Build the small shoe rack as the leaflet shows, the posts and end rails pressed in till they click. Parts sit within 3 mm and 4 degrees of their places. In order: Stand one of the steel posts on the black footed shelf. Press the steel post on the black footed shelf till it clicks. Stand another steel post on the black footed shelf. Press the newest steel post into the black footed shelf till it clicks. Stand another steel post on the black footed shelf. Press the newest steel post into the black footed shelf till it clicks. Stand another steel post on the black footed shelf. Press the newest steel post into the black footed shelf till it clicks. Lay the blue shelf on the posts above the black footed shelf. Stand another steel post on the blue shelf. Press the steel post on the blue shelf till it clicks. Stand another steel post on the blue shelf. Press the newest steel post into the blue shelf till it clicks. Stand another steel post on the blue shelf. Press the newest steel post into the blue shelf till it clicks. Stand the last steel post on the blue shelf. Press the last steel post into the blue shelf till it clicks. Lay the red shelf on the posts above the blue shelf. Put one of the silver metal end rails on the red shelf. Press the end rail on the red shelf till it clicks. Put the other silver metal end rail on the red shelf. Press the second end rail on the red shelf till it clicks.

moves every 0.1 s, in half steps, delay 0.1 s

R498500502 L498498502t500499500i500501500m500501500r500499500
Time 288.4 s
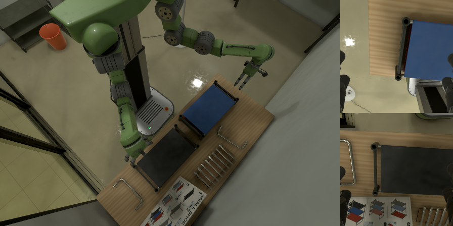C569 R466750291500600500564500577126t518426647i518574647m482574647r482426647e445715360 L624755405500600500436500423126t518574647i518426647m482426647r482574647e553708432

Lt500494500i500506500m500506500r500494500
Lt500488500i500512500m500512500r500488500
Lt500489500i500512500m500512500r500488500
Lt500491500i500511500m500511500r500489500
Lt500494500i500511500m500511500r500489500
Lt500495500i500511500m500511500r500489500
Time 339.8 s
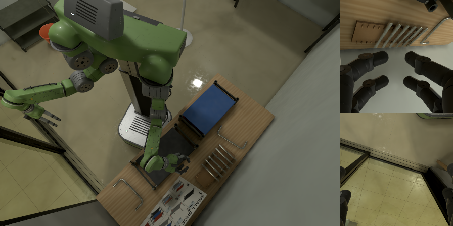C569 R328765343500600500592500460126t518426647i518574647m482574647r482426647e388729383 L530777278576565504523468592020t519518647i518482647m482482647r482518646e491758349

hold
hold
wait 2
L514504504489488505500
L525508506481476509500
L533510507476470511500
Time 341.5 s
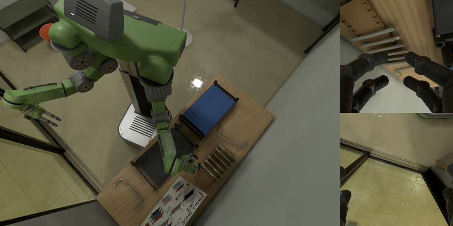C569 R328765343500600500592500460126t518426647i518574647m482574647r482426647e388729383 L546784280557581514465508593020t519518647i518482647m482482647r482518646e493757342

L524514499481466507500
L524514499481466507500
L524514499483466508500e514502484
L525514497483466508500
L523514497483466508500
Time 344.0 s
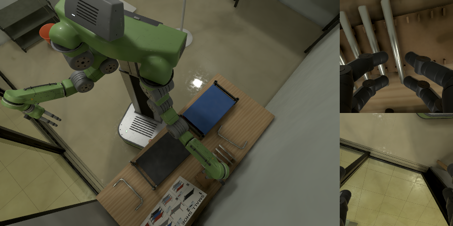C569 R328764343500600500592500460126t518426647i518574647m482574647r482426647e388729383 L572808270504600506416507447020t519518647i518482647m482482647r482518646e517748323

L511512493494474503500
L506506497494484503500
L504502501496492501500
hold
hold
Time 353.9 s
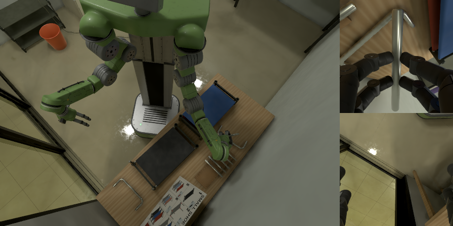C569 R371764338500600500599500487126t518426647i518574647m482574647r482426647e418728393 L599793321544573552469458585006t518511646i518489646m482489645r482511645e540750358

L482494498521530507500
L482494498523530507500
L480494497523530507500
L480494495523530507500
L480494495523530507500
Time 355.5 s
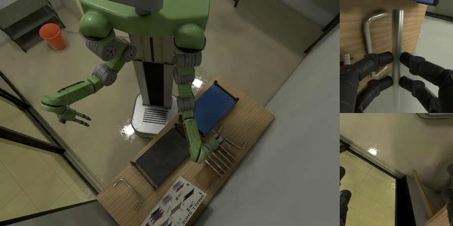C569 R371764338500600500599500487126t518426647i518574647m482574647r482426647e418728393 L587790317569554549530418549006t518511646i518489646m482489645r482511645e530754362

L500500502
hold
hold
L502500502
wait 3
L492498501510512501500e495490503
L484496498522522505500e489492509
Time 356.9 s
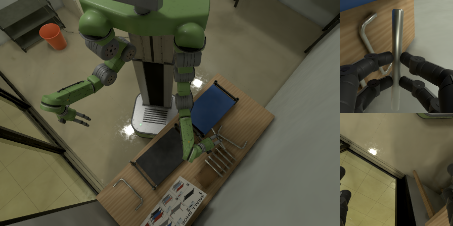C569 R371764338500600500599500487126t518426647i518574647m482574647r482426647e418728393 L582789316578546543542411518006t518511646i518489646m482489645r482511645e528754365

L480496499530526502500e490506513
L478496499530524502500e490504513
L478498499530524502500e490504513
L478498499530524502500e492504513
L478498499530524500500e492504515
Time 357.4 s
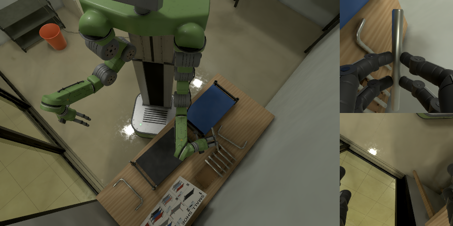C569 R371765338500600500599500487126t518426647i518574647m482574647r482426647e418728393 L576788315586537535545412483006t518511646i518489646m482489645r482511645e525755369

L478496499530524500500e492504513
L478496499530524500500e494504515
L478498499531522498500e494504513
L478498499533522498500e494504513
L478498499533522496500
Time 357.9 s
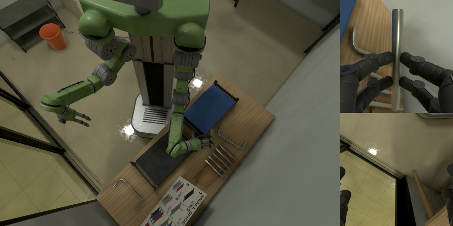C569 R371765338500600500599500487126t518426647i518574647m482574647r482426647e418728393 L570787314593528526537422450006t518511646i518489646m482489645r482511645e523756373

L478498499533522496500
L476498501533522496500
L476498501533520496500
L476498501531520494500
L478498499533520492500
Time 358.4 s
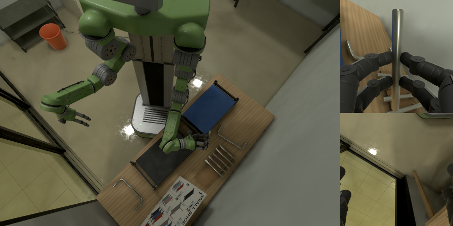C569 R371765338500600500599500487126t518426647i518574647m482574647r482426647e418728393 L565786313597520515524438425006t518511646i518489646m482489645r482511645e522757376

L476498499533520492500
L476498499534518491500
L476500501532518490500
L476500501532518490500
L476498501532518488500
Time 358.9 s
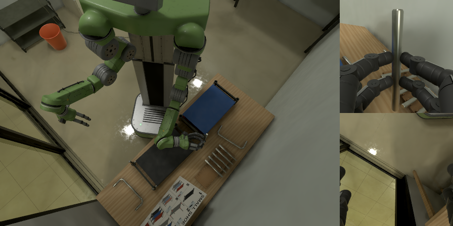C569 R371765338500600500599500487126t518426647i518574647m482574647r482426647e418728393 L558786312599510503506463407006t518511646i518489646m482489645r482511645e521758379

L476498501532518488500
L478500501532518488500
L480504499532516490500
L494516497525512491500
L508528497517508494500
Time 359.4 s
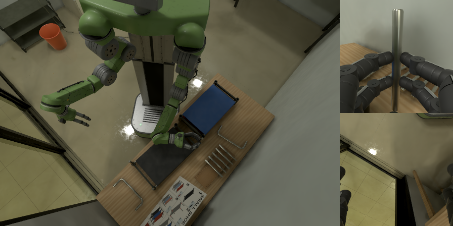C569 R371765338500600500599500487126t518426647i518574647m482574647r482426647e418728393 L551786311599501487487495401006t518511646i518489646m482489645r482511645e522758383

L510522499
L504508501502502500500
L502500502
hold
hold
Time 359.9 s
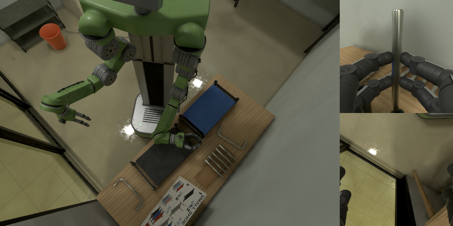C569 R371765338500600500599500487126t518426647i518574647m482574647r482426647e418728393 L553790310599500484484500401006t518511646i518489646m482489645r482511645e522758383

hold
hold
L502498500
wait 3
L496506499
L490514497
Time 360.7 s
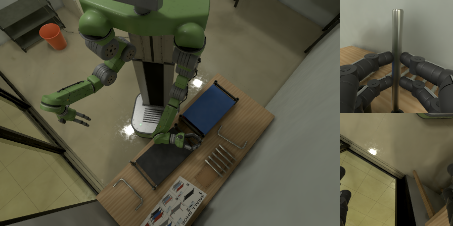C569 R371765338500600500599500487126t518426647i518574647m482574647r482426647e418728393 L553790310599500484484500401006t518511646i518489646m482489645r482511645e522758383

L492520497
L498520500
L502520502
L501518504t500487494i500519491m500518492r500483492
L500512502t500496499i500507498m500506498r500494498
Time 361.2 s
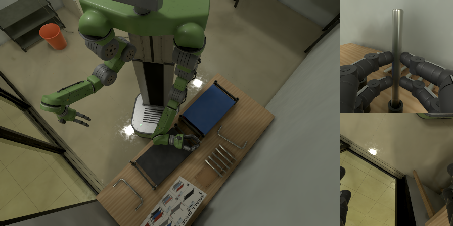C569 R371765338500600500599500487126t518426647i518574647m482574647r482426647e418728393 L552795309599500484484500401006t518511646i518489646m482489645r482511645e520759380

L500504502t500501500i500499500m500499500r500501500
Lt500501500i500499500m500499500r500501500
Lt500501499i500498499m500498499r500501499
Lt500502499i500498499r500502499
Lt500502500m500498500
Lt500502500r500502500
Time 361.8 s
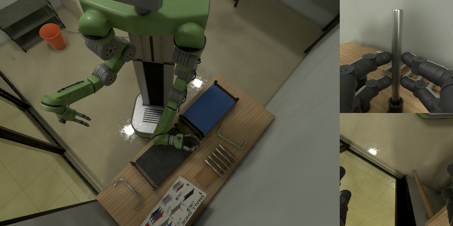C569 R371765338500600500599500487126t518426647i518574647m482574647r482426647e418728393 L551796310599500484484500401011t518514646i518486646m482486645r482514645e520759380

L502496502t500502501i500498501m500498501r500502501
L502480500i500498501m500498501
L504462501i500498501r500502501
L504444501t500501500
L504436503m500499500
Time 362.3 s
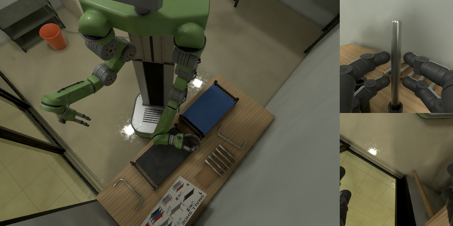C569 R371765338500600500599500487126t518426647i518574647m482574647r482426647e418728393 L552792309599500484484500401016t518516647i518484646m482484646r482516646e521758381

L504444503498502500500i500499500m500499500
L504460501
L502478500
hold
hold
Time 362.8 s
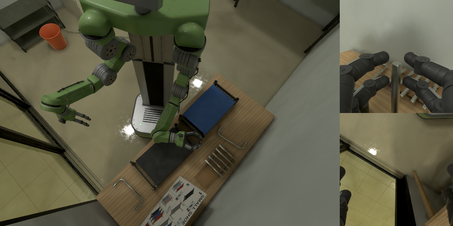C569 R371765338500600500599500487126t518426647i518574647m482574647r482426647e418728393 L552780309599500483483499401018t518517647i518483646m482483646r482517646e523757386

Lt500497500i500502500m500503500r500498500
L502500502t500495500i500505500m500505500r500496500
hold
Lt500495500i500505500m500505500r500496500
Lt500495500i500505500m500505500r500496500
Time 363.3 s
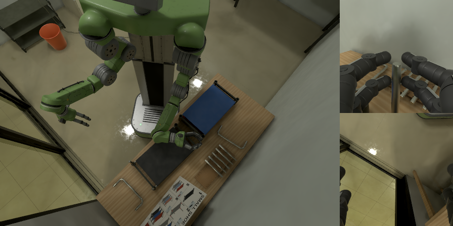C569 R371765338500600500599500487126t518426647i518574647m482574647r482426647e418728393 L552780309599500483483500401011t518513647i518486646m482486647r482514646e523757386

Lt500495500i500505500m500500499r500501500
Lt500495500i500505500m500500499r500501500
Lt500496500i500505500
Lt501500500i500501500m500501500r500498500
Lt500496498i500507497m500508498r500491497
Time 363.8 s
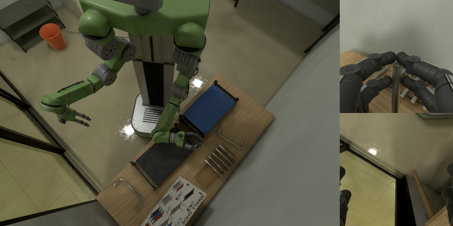C569 R371765338500600500599500487126t518426647i518574647m482574647r482426647e418728393 L552780309599500483483500401000t518506647i518492647m482487646r482515647e523757386

L502502502t500490494i500515492m500517493r500482493
L502514502t500484491i500523486m500525487r500475487
L502528502t500490494i500515492m500517492r500484492
L501538504t500486492i500521488m500523488r500477488
L503546505t499485492i500523487m500525487r500476488
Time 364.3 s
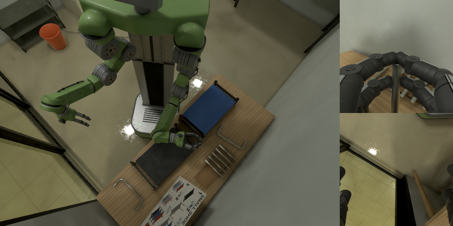C569 R371765339500600500599500487126t518426647i518574647m482574647r482426647e418728393 L552781309599499483483499401000t519505645i518494645m482489646r482512646e523757385

L507544505r500475487
Lm500524487
hold
L508538501
L506524501
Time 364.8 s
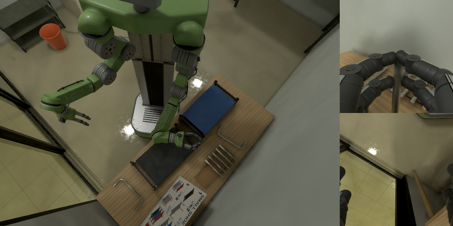C569 R370765339500600500599500487126t518426647i518574647m482574647r482426647e418728393 L552782310599497483483497401000t521505646i518494646m482491646r482513646e522757384

L506510501
L506496499
L502486498
L500484500
hold
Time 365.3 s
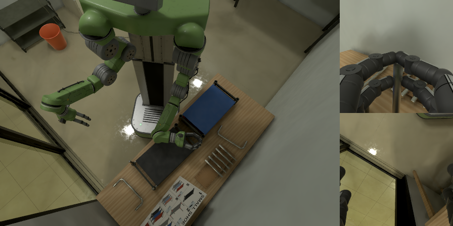C569 R371765338500600500599500487126t518426647i518574647m482574647r482426647e418728393 L552781309599500483483499401000t519505645i518494646m482491646r482513646e523757386

hold
hold
hold
hold
L502508500
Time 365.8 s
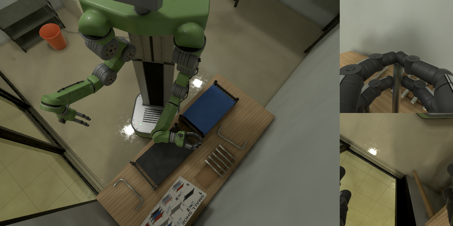C569 R371764339500600500599500487126t518426647i518574647m482574647r482426647e418728393 L552780310599500483483499401000t519505645i518494646m482490646r482513646e523757386

L500514500i500523487m500522488r500475487
L500510502t499492495i500515492m500516492r500481491
Lt499504499i500500498m500502498r500494497
Lt499513501i500489501m500492501r500504500
Lt499513501i500488501m500490501r500505500
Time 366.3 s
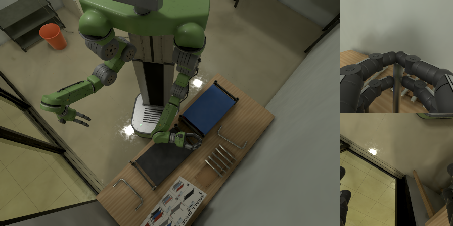C569 R371764338500600500599500487126t518426647i518574647m482574647r482426647e418728393 L552781309599500483483499401000t519506645i518494645m482490646r482514647e523757385

Lt499513502m500490501
Lt500506501m500496501
Lt500501500
Lt500499500m500501500
hold
Lr500499500
hold
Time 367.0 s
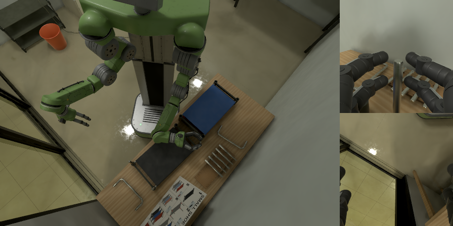C569 R371764338500600500599500487126t518426647i518574647m482574647r482426647e418728393 L552782309599500483483500401021t518519646i518482646m482481647r482519647e523757385

hold
L492474503
L483448504i500501500m500501500r500499500
L479426503494498503500t500499500r500499500
L480420501485494504500r500500501
L492444497475490509500r500501500
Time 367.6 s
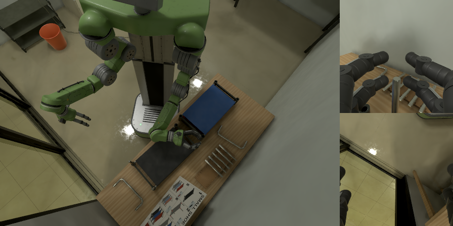C569 R371764338500600500599500487126t518426647i518574647m482574647r482426647e418728393 L549770310599501484484496401020t518518646i518482646m482482647r482518647e523756386

L505472493468488512500
L514488490464488511500
L514490490464488511500i500499500
L514490490464488513500
L514490490464488513500
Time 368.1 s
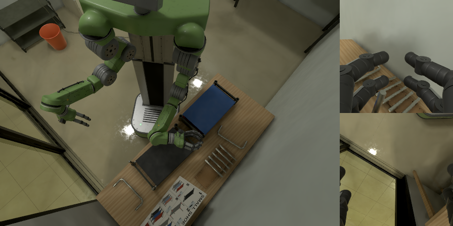C569 R371765338500600500599500487126t518426647i518574647m482574647r482426647e418728393 L550764307599508493496467406019t518518646i518482646m482482647r482518647e521755382

L514490490464488513500
L514490490464488511500
L514490488462488511500
L516492488464486511500
L516492488464486511500
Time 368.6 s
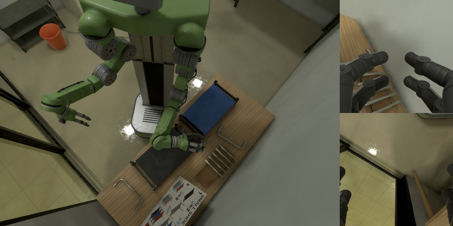C569 R371765338500600500599500487126t518426647i518574647m482574647r482426647e418728393 L554762304598517500511438423020t518518646i518482646m482482647r482519647e520754377

L516494490464486509500
L514494488464486509500
L514494488464484509500
L514494488464484509500
L516494488464482509500
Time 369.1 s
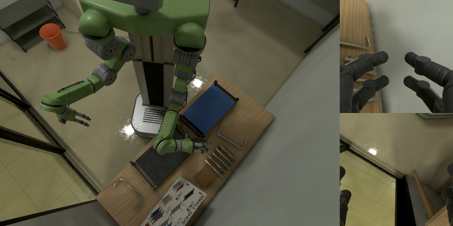C569 R371765338500600500599500487126t518426647i518574647m482574647r482426647e418728393 L557761301596527506526418449020t518518646i518482646m482482647r482519647e519753371

L516494488465482507500
L516496486465482507500
L516496486467482508500
L516496486467482508500
L516498488467482508500
